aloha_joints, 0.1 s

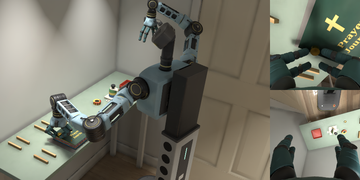R joints 150 49 -114 89 127 -114 -50, 406 -269 415, 0 0 -100, 0 100 0, 112, tips 19 -66 131, 19 66 131, -19 66 131, -19 -66 131. L joints -45 69 41 114 -109 94 -132, 322 492 34, -5 7 -100, -78 -63 0, 25, tips 19 21 109, 19 -20 109, -19 -16 107, -19 16 107. Torso joints 643. Base. Camera -856 1266 1104, 58 -66 -48, -72 -69 8
[-0.779, 1.202, 0.713, 1.986, -1.908, 1.647, -2.301, 0.22, 0.019, 0.021, 0.109, 0.019, -0.020, 0.109, -0.019, -0.016, 0.107, -0.019, 0.016, 0.107, 2.610, 0.854, -1.983, 1.548, 2.225, -1.987, -0.876, 1.00, 0.019, -0.066, 0.131, 0.019, 0.066, 0.131, -0.019, 0.066, 0.131, -0.019, -0.066, 0.131, 0.643, 0.000, 0.000, 0.000]

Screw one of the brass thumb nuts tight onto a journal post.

[-0.714, 1.172, 0.674, 1.989, -1.886, 1.704, -1.676, 0.22, 0.019, 0.021, 0.109, 0.019, -0.021, 0.109, -0.019, -0.020, 0.109, -0.019, 0.020, 0.109, 2.610, 0.854, -1.983, 1.548, 2.225, -1.987, -0.876, 1.00, 0.019, -0.066, 0.131, 0.019, 0.066, 0.131, -0.019, 0.066, 0.131, -0.019, -0.066, 0.131, 0.643, 0.000, 0.000, 0.000]
